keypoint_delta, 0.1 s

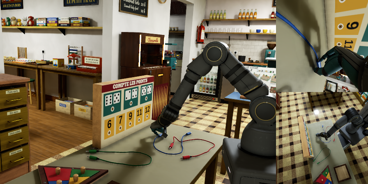R 131 445 1188, 38 78 51, -80 0 60, 15, tips 13 20 105, 13 58 106, 5 37 63. Base. Camera 457, 1 19 98, 100 -4 0

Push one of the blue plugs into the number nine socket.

R501500500502500497495500502t500500500i499500500m500500500 B500500500
